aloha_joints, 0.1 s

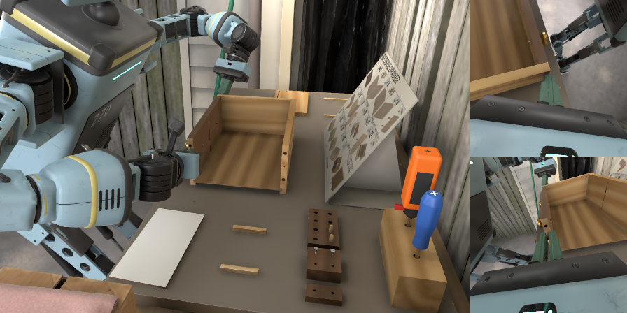R joints 110 78 -100 131 -21 33 -94, 360 -140 138, 0 97 -25, 100 0 0, 6. L joints 132 75 -101 124 128 -76 105, 356 246 136, -28 -54 -80, -88 47 0, 0. Torso joints 345. Base. Camera 618 -916 551, -16 87 -46, 98 18 0
[2.310, 1.310, -1.770, 2.156, 2.228, -1.326, 1.831, 0.00, 1.916, 1.355, -1.742, 2.295, -0.372, 0.577, -1.633, 0.06, 0.345, 0.000, 0.000, 0.000]

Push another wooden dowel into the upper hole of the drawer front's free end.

[2.309, 1.310, -1.770, 2.157, 2.229, -1.325, 1.831, 0.00, 1.915, 1.345, -1.744, 2.309, -0.383, 0.553, -1.621, 0.00, 0.345, 0.000, 0.000, 0.000]
